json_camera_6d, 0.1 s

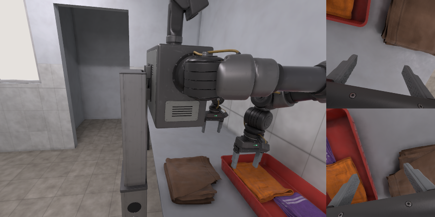R 341 234 647, -8 95 30, -99 -3 -17, 90. L 294 135 951, -7 95 30, -99 -2 -17, 90. Base. Camera 638, 4 -95 -30
{"right": {"position": [0.341, 0.234, 0.647], "rotation": [0.154, 0.310, -0.938, -0.985, -0.027, -0.170], "gripper": 0.090}, "left": {"position": [0.294, 0.135, 0.951], "rotation": [0.152, 0.312, -0.938, -0.986, -0.022, -0.167], "gripper": 0.090}, "base": [0.000, 0.000, 0.000]}

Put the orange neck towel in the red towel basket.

{"right": {"position": [0.336, 0.235, 0.647], "rotation": [0.153, 0.303, -0.941, -0.984, -0.041, -0.174], "gripper": 0.090}, "left": {"position": [0.288, 0.134, 0.952], "rotation": [0.152, 0.306, -0.940, -0.985, -0.037, -0.171], "gripper": 0.090}, "base": [0.000, 0.000, 0.000]}
